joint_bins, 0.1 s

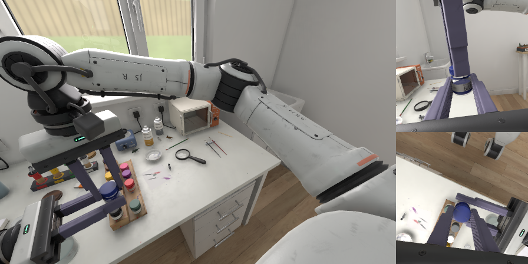R joints 102 11 -82 88 -78 101 -114, 430 0 290, 0 0 -100, -21 98 0, 35. L joints 34 41 -45 102 -45 48 -79, 430 -11 252, 0 -100 0, -100 0 0, 36. Torso joints 333. Base. Head -35 34. Camera 143 -51 581, 68 -47 -56, -57 -82 0

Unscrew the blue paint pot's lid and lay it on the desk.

128 128 128 127 128 128 127 49 128 128 128 127 128 128 128 0 128 129 128 128 128 128
